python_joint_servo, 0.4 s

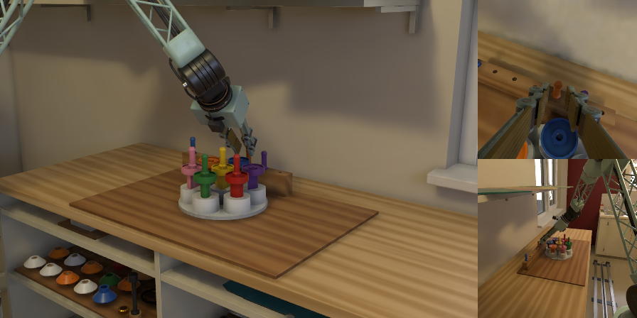R joints 56 31 112 72 46 -128, 656 -508 1018, 69 19 -69, 26 -96 0, 32. Torso joints 43. Base. Camera -573 -1493 1423, 75 61 -27, 63 -78 0
arm.servo_j([0.970, 0.546, 1.956, 1.252, 0.798, -2.236])
arm.gripper.move(0.032)
torso.move(0.043)
base.move(0.000, 0.000, 0.000)

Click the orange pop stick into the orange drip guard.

arm.servo_j([0.952, 0.572, 1.957, 1.290, 0.779, -2.269])
